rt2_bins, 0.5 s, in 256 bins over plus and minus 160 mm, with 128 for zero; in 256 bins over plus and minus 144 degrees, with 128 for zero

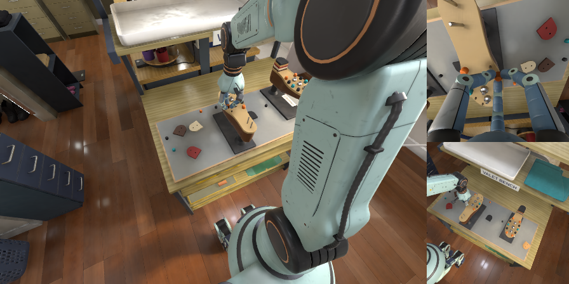R 440 -70 209, 1 0 -100, 64 77 1, 11, tips 0 -13 146, 12 7 146, -12 7 147. Base. Camera 36 181 661, 49 -22 -84, -41 -91 0

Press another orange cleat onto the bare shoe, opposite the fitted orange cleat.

0 122 118 122 128 128 128 255 128 128 128 128 128 128 128 128 128 128 128 128
